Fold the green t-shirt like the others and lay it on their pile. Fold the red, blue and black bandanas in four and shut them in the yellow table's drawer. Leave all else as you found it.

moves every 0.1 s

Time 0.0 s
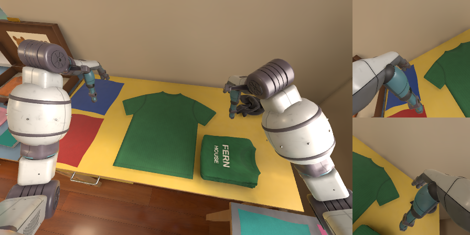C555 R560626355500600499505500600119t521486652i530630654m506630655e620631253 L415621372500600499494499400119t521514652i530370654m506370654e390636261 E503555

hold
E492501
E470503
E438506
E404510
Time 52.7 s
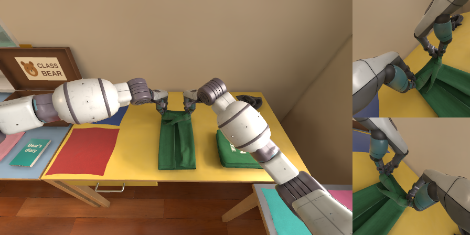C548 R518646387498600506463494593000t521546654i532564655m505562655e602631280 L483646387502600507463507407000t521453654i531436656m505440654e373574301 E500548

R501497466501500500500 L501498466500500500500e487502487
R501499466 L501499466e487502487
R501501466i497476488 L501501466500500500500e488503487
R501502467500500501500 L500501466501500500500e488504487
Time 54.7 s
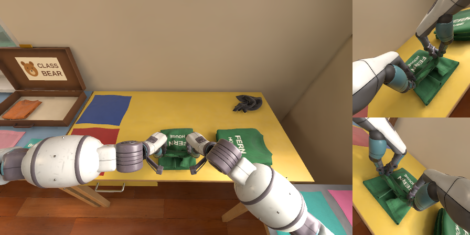C548 R520661334495599512463487592000t520547653i530565655m505562654e620642234 L484662334505599512463513408000t521453654i531436656m505440654e359590278 E500548

R501514493 L500514493e500505496
L500507497
hold
R500500500 L500500500
hold
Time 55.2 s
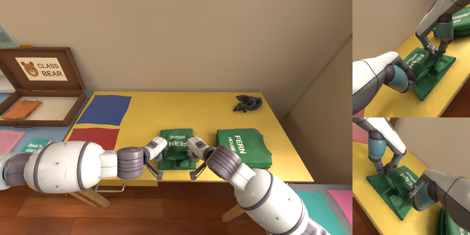C548 R520665332495599513463486592000t520547653i530565655m505562654e621641232 L484666332505599513463514408000t521453654i531436656m505440654e359591277 E500548

hold
hold
hold
L500499501
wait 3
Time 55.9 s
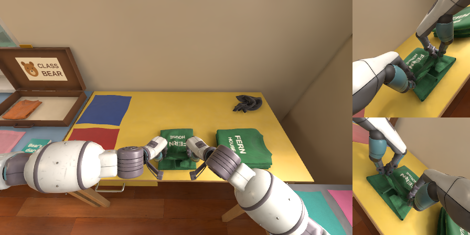C548 R520665332495599513463486592000t520547653i530565655m505562654e621641232 L484665332505599513463514408000t521453654i531436656m505440654e360591277 E500548

R500501496 L500501498
R500501493 L500502496
R500502490 L500502495
R500501491 L500501495
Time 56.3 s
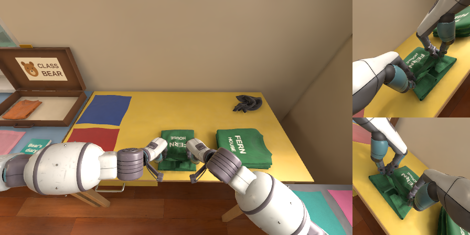C548 R520666329495599513463486592000t520547653i530565655m505562654e621642230 L484666331505599513463514408000t521453654i531436656m505440654e359592277 E500548

R500502493 L499501496
R500501495
L500501499
hold
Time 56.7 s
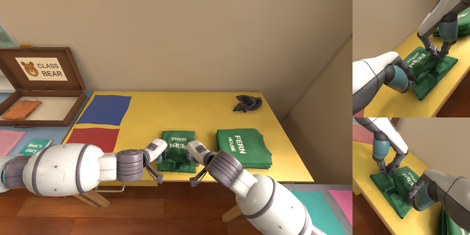C548 R520666327495599513463486592000t520547653i530565655m505562654e622642228 L484666330505599513463514408000t521453654i531436656m505440654e359592276 E500548

hold
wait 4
R501499499t505532487i499477490m501491495 L499499499t504467486i498524489m502508495
R501498497t503516494i500492496m501502498 L499498498t502484493i499506497m501496498
R501498496t501494499i500511499m501517500 L499498497t501506498i500489499m501486500
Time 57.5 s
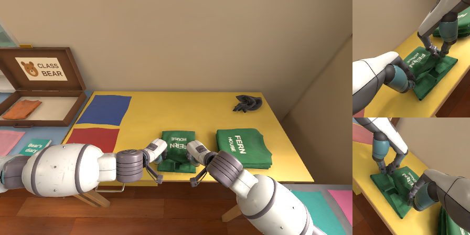C548 R520665327495599513463486592000t520547653i530566655m506565654e622641228 L484665329505599513463514408000t521452653i530434656m506436654e359592276 E500548

R501498496t501485500i500518499m501522501 L499498496t501516500i500482500m500482500
R501498497t501482501i500519499m500518500 L499497496t501519501i500477500m500482501
R501497497m500509500 L499497497t500512501i499486499m500488501
R501497497t500496500i500504500m500502500 L499497497t500504500i500497499
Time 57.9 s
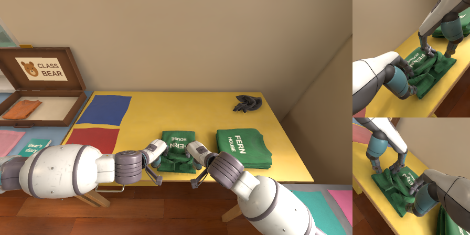C548 R520664325495599513463486592034t522531653i530586654m506585654e623641227 L484664328505599513463514408034t522469653i530413654m506416654e358592275 E500548

R501497497i500499501 L499498497i500503500m500499500
R500497497t500501500m500499500 L500498497t500499500
R500497496i500499500 L500498497
R500498496 L500497496
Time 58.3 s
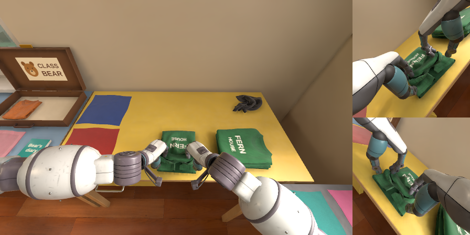C548 R520663324495599513463486592032t522531653i530584655m506585655e623641227 L483663327505599513463514408032t522468653i530416655m506416654e358592275 E500548

R501498497 L499497496
hold
hold
hold
hold
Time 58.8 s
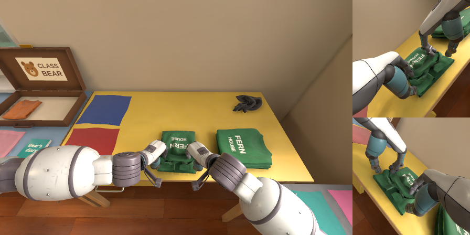C548 R521663323495599513463486592032t522532653i530584654m506585655e623641226 L483663326505599513463514408032t522468653i530416655m506416654e358591274 E500548

R499496506498500499500 L502497506498500501500
R499493513495500498500 L503494513495500502500e506490517
R500493519492500497500 L504493518492500503500
R500498520491500496500 L503497519491500503500
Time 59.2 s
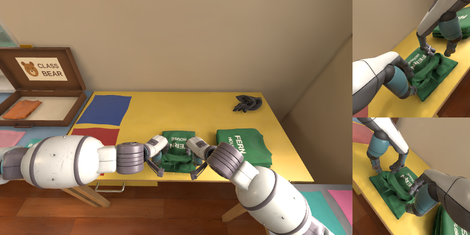C548 R521661328498600505463494593032t522532653i530584654m506585655e621641234 L484661330502600505463506407032t522468653i530416655m506416654e360588279 E500548

R499501520490500496500 L505500519490500504500
R499504518489500495500 L505503517489500505500
R499507512489500496500 L505507511489500504500
R499510504490500496500 L503511504490500503500
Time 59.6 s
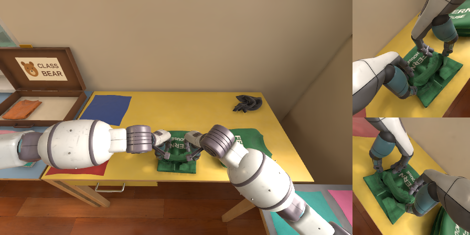C548 R520663333504599490463510592032t522532653i530584654m506585655e615641247 L486663335496599491463490408032t522468653i530416655m506416654e365586288 E500548

R499509494494500498500 L501509494494500502500e506499507
R499505486 L500505487e501500501
R500503481 L500502482
R500501481 L500501481
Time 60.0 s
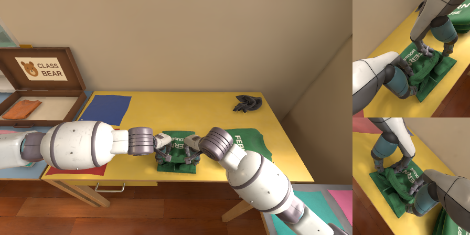C548 R520665328505599487463514592032t522532653i530584654m506585655e615642246 L486665330495599487463486408032t522468653i530416655m506416654e366586289 E500548

R500501483 L500501481
R500501483 L499501483
R500501482e506499491 L499501483
R499501482e506499491 L499501482
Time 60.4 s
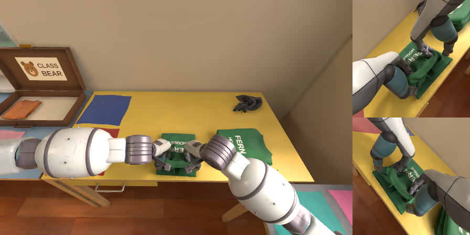C548 R520665321505599487463514592032t522532653i530584654m506585655e617642241 L486665323495599487463487408032t522468653i530416655m506416654e365588286 E500548

R499501482 L500501481
R499500483 L500500482
R499500486 L499500486e498500498
R500500490 L499500491
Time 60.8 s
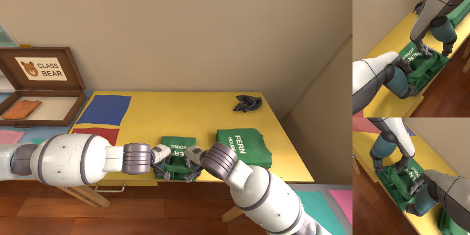C548 R520665315505599487463514592032t522532653i530584654m506585655e618642237 L486665317495599487463487408032t522468653i530416655m506416654e364589284 E500548

L499500496
R500500499 L500500499
hold
hold
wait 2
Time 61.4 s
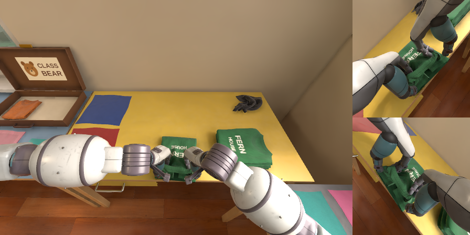C548 R520665314505599487463514592032t522532653i530584654m506585655e619642237 L485665316495599487463486408032t522468653i530416655m506416654e364589284 E500548

R500496499501500500500 L500496499501500500500
R500491498 L500491498502500500500
R500488498502500501500 L500488497502500499500
R500488498502500501500 L500488496502500499500
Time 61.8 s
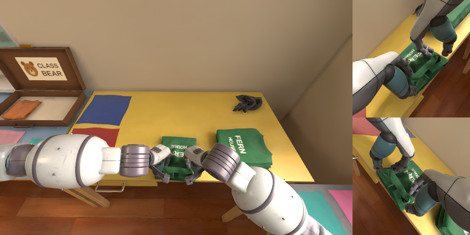C548 R520661314504599489463512592032t522532653i530584654m506585655e619642237 L485662315496599489463489408032t522468653i530416655m506416654e363588284 E500548

R500489498502500501500 L500489496502500499500
R500489498502500501500 L500489496502500499500
R500489498502500501500 L500489497502500499500
R500489498502500501500 L501489497
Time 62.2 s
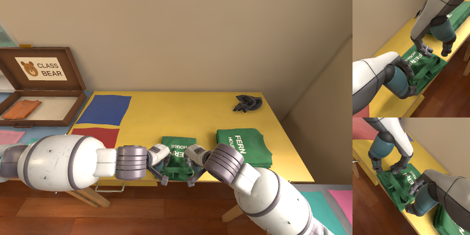C548 R520657313503600492463508592032t522532653i530584654m506585655e620641237 L486657314497600492463492407032t522468653i530416655m506416654e361587282 E500548

R500491499 L501491498502500500500
R500494500501500500500 L501494499
Le500496502
R499499500
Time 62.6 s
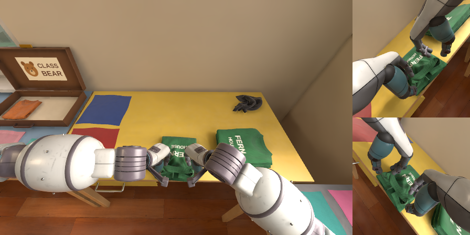C548 R520655313503600493463507592032t522532653i530584654m506585655e620641237 L486655314497600494463493407032t522468653i530416655m506416654e362587283 E500548

hold
hold
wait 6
R500500506t500502500i500499500m500498500 L501500506i500503500m500502500
R499500512t500505500i500495500m500495500 L502500513499500500500t499496500i500506500m500505500
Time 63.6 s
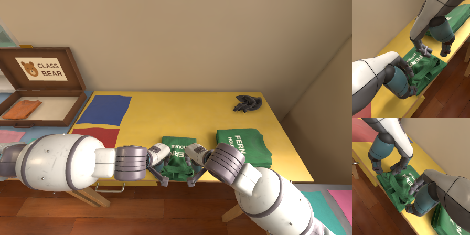C548 R520655314503600493462507592032t522532653i530584654m506584654e619641238 L486655314497600494463493407031t522468653i530417655m506416654e362586284 E500548

R499500515499500500500m500495500 L502500518i500506500
R498501515498500499500t500505500i500495500m500495500 L502501518499500500500t500496500i500506500m500505500
R498501515t500504500i500495500m500495500 L503501517499500500500t500496500i500506500m500505500
R497501515499500500500t500504500i500495500m500495500 L503501516t500496500i500506500m500505500
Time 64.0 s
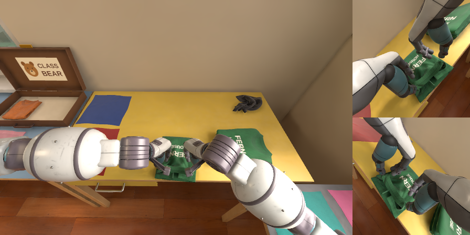C548 R519655319504600492463509592019t522538653i530578655m506578655e617642243 L487656321497600492463491407019t521463653i530424655m506423654e363586286 E500548

R498502514499500500500t499504500i500495500m500495500 L503501516499500501500t500496500i500506500m500505500
R498503514t499504500i500495500m500495500 L504503516499500501500t500496500i500507499m500505500e507496511
R498506512t500505500i500495500m500495500 L505506515t500496500i500507499m500505500
R497510510t500505500i500495500m500495500 L504510512t500496500i500505500m500505500
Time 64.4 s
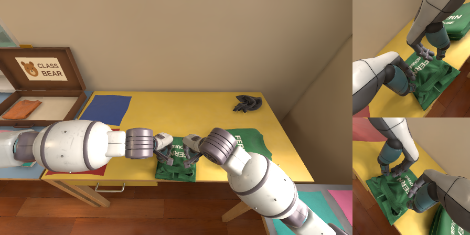C548 R518657325504599490463510592008t521543653i530572655m506571655e614642246 L488657327496599491463490408007t522458653i530433654m506429655e366585290 E500548

R497513508500500500500t500505500i500495500m500495500 L503512508t500496500i500503500m500505500
R498514505t500505500i500494500m500495500 L502514506t500496500m500505500
R499516502t500505500 L501516503t500496500
R500516501t500504499i500497499m500498499 L500517501t500496500
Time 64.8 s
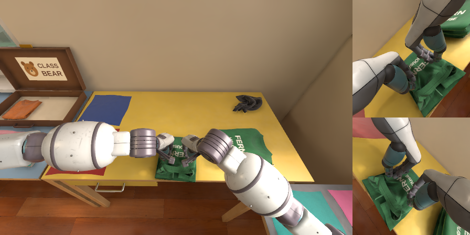C548 R517662327504599490463510592000t521549654i530566655m506565655e613643245 L489662330496599491463490408000t522453653i530436654m506435655e368588290 E500548

R500517499t501514495i499490496m500495497 L501517499t500495500
R500516499t503526490i499482493m500491496e503500494 L500515499t500497499i500502499m500502499
R500513499t504532485i499477490m501489495 L500512499t501487496i499510497m500505498
R500508499 L499508499t503476490i499518493m501509496
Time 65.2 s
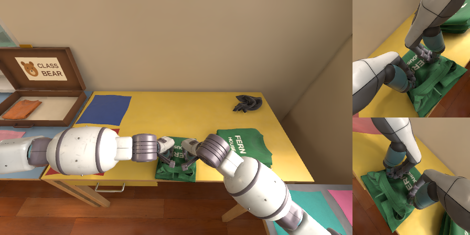C548 R517668327504599491463510592000t520553652i530564655m506560653e614643243 L489668330496600491463490408000t522450653i530436654m506438654e369591289 E500548

Ri499478489 L500505499t504469486i499522490m501510495
R501505499 L499504499499500500500t505469486i499522490m501509496
hold
Li499523489
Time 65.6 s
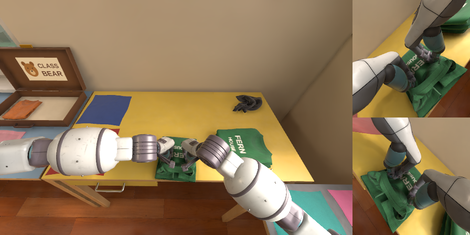C548 R517669327503600491463509592000t520553652i529564655m507560653e614643243 L490669330497600491463490408000t521448652i530437655m506442653e369591289 E500548

Lt505470486
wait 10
L500504499
hold
hold
R501504498 L499503498
R502504497t504519491i500488494m499501499 L499503496t503481491i499512494m500498499
R502504496t501486502i501518502m499522504 L498503495t501513502i500482503m499473505
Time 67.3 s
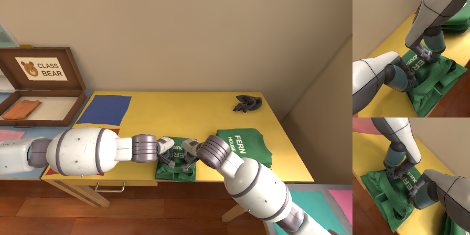C548 R517668327503600491463509592000t520553652i529564655m506561653e615643242 L489669329496600491463490408000t521448652i530437655m506441653e368591288 E500548

R502504495t502462503i501546501m499546504 L498503495t501543503i502457503m499451504
R502504495t501453503i500542501m499547502 L498503496t500550502i501455501m500450501e499498500
R502505496t500453498i500538499m501540499 L498505497t500540499i499458498m501459498e499498500
R502507498t500473497i501532495m501531496 L498507499t500523497i498463493m501471495
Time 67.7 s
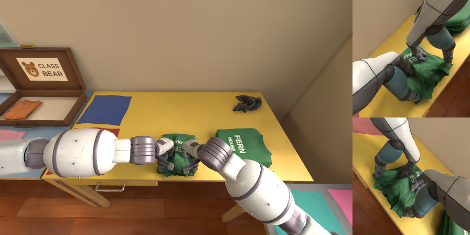C548 R518668326503600492463509592076t522508655i529605655m506606654e616643242 L489668328497600492463491408079t521493655i530397656m506390655e367590289 E500548

R502507499t500490498i501526495m501523497 L498507499t500507498i498472493m500481496
R502506498t500501500i501518496m500516498 L498506498t500501500i499480495
R502505497 L499504497i500490497m500496500
R501504497i501501500m500503501 L499504497i501498500m500501502
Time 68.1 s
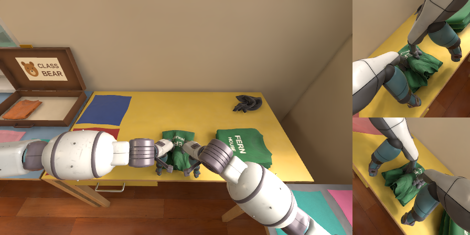C548 R519668324503600493463508592109t522499653i530630651m506628651e617643240 L488668327497600492463491408109t521500653i528370650m506372651e367591287 E500548

R501504498i501497501m500499502 L499503497i501503502m500504503
R501504497i501494502m500495503 L498503497i501506503m500507503
R502504496i500491503m500493503 L498504496i501508503m500510503
R502504495i500490503m500491503 L498504495i501509503m500511503
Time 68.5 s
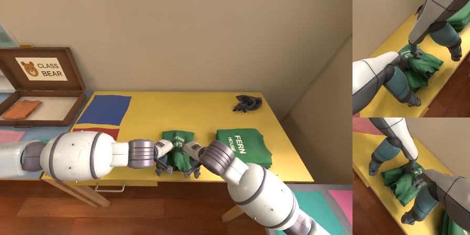C548 R519668323503600493463508592106t522500653i530626652m506627653e617643238 L488668326497600492463492408105t521500654i529374652m506375653e366591286 E500548

R502504495i500490502m499489502 L498504494i501509502m500511502
R502505495i500491502m499489502 L497505495i501508502m500510502
R502505496i500492501m499490501 L497505495i501507501m500508501
R502505496i500494501m500492501 L497505495i500506501m500507501
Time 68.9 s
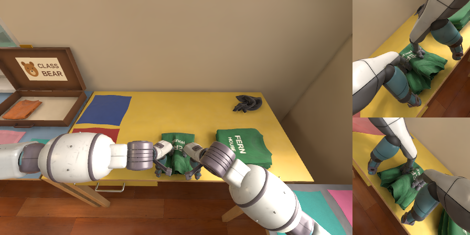C548 R519668322503600493462507592097t522500653i530617655m506618655e618642237 L487668325497600493463492408096t521500654i530383655m506384655e365591286 E500548

R502505495 L498505495m499505500
R502504495m500495501 L498504495
R502504495 L498504495i500503500
R502504495m500497500 L497504495m500502500
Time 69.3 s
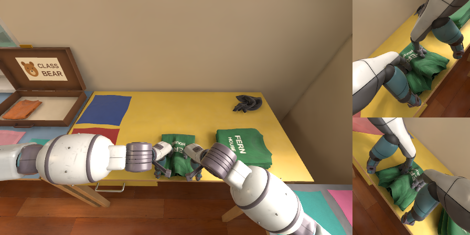C548 R520668320503600493462508592093t522500653i530614655m506614655e619642236 L487668323497600492463492408094t521500654i530385655m505387655e365591285 E500548

R502504495 L498504495m500501500
R502504496i500499500m500499500 L498504495m501500500
R502504496 L498504495i500501500m500499500
R502504495i500499500m500501500 L498503495
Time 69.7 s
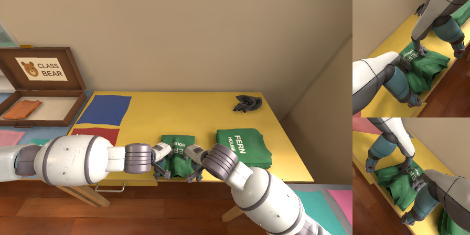C548 R521668319503600492462508592094t522500653i530615655m506613655e620642235 L486668322497600492463492408094t521500654i530385654m506386654e364591284 E500548

R502503495i500499500 L498503495m500499501
R502503495 L498503495i500502501
R502503496m501500501 L497503496
R501503496 L497503495
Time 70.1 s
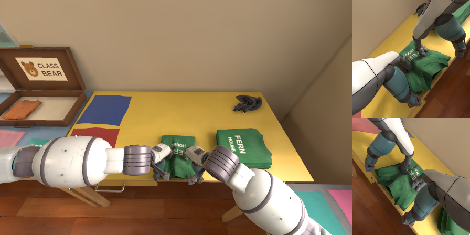C548 R521667317503600492463508592095t522500653i530616654m506615654e620641234 L486668320497600492463491408096t521500654i530384655m506384655e364591283 E500548

R501503496 L498503495m500501500
R501503495 L498503495
R502503495m500499500 L498503496
R502503496 L498503496
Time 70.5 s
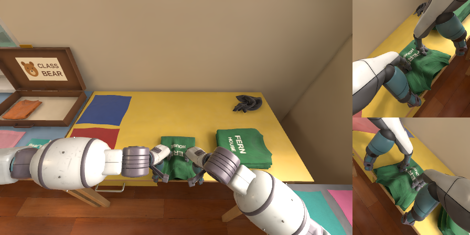C548 R522667316503600492463508592095t522500653i530616654m506616655e621641233 L485667319497600492463491408095t521500654i530384655m506384655e363591282 E500548

R502503496 L498503496m500501500
hold
Ri500499501 L499503498
hold
hold
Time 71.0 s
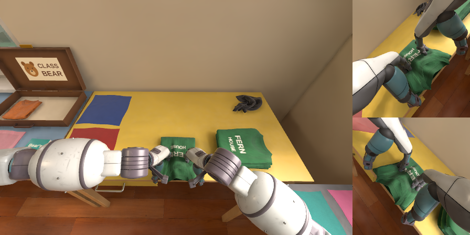C548 R522667315503600492463509592095t522500653i530616655m506616655e622641233 L485667318497600492463491408095t521500654i530384655m506384655e362591282 E500548

Rm499499500
Li500503500
Ri500498500 Lm500500499
R501497499t500504500i500499499m500496500 L499497499499501500500t500498500m500503500e499495502
R501487500499499500500t500507500i500496499m500493500 L498487500500501500500t500495500i500505500m500507500e496490503
R502478502500498500500t500510500i500493500m500490500 L497478502501502500500t500492500i500508500m500510501e494485502
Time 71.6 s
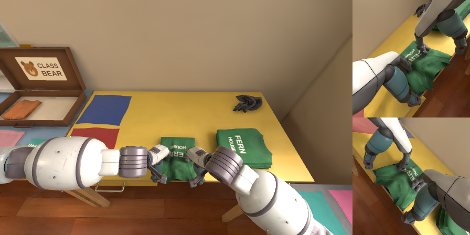C548 R522664315503600492462509592086t522505653i530613654m505611654e622640233 L484664318497600492462492408087t521497654i530389655m506389654e362589282 E500548

R502474505502497500500t500511500i500491500m500490500 L497474504502503499500t500490500i500510500m500511500e493484500
R503476509502496501500t500511500i500490500m500490500 L496476509502506499500t500490500i500510500m500511500
R504483515502494501500t499511500i500489500m500489500 L495482515502509499500t500491500i500510500m500511500
R505487522502493501500t499510500i500489500m500489500 L494487520502511499500t500491500i500510500m500511500
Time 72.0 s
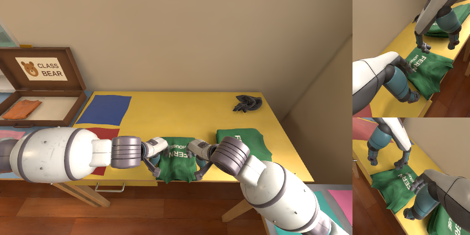C548 R524655320503600495455505589059t521518653i530600655m506597654e624638239 L483655323497600496453495412062t522485654i530402655m506404655e358582282 E500548

R506491525501494501500t500509500i500489500m500489500 L494492523501511499500t500491500i500511500m500510500
R506494526501495501500t500509500i500489500m500495500 L494494524501509499500t500491500i500506500m500505500
R505495526501495501500t500502500i500495500m500495500 L495495525501508498500t500490500i500505500m500505500
R505496526502496501500t500502500i500496500 L495495525501508498500t500499499i500503499m500502499e497485502
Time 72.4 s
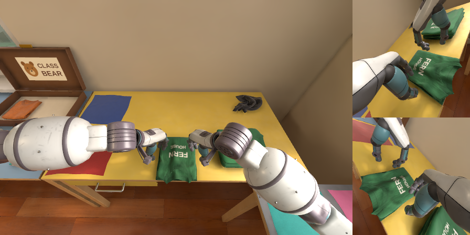C548 R526653330502600497449504586042t521526653i530589655m506588654e626634245 L480653332499600498442497419042t522474654i530411655m506412655e356576281 E500548

R505496526502496501500m500499500 L495496525501508499500t501489498i500511498m500506499
R504497526502495501500t501512498i500491499m500497499 L496496525501508499500t500498500i500502500m500501500
R504498526501495501500t500502500i500499500m500499500 L497499525501508499500t500494499i500502500m500501500
R502499526501495501500t500506499i500497499m500498499 L499499526502509499500t499502501i500496501m500498501
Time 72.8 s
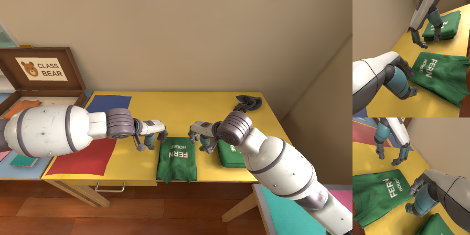C548 R527651341501600499443502582032t522532653i530584654m506586654e626632251 L479652343499600499433499426033t522469653i530416654m506415654e355572283 E500548

R500501526501495501500t499496501i500504501m500501501 L501502526501509499500
R496505525501494501500 L504504525501508499500e509493514
R493509523501494501500 L508509523500506499500
R490514520501495500500t500499500 L511513520500506500500
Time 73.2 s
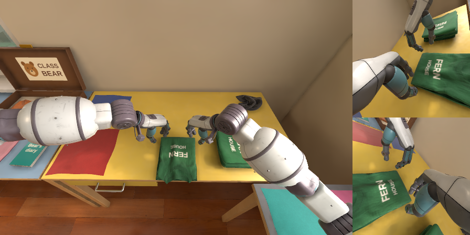C548 R525654351500600500437500577037t521529653i530587655m506587655e624631258 L481654352500600500425500434037t521471654i530413655m506413655e359569288 E500548

R489515518500496500500 L513516518500505500500
R490514514500496500500 L512514514500504500500
R492511510 L509511509500503500500
R495506505 L505506505
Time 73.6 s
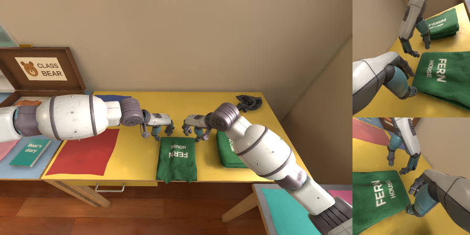C548 R521659356500600499433501575037t521529653i530587655m506587655e619632262 L485659357500600500422499438037t521471654i530413655m506413655e365571294 E500548

L502502502
hold
R500500500500499500500
hold
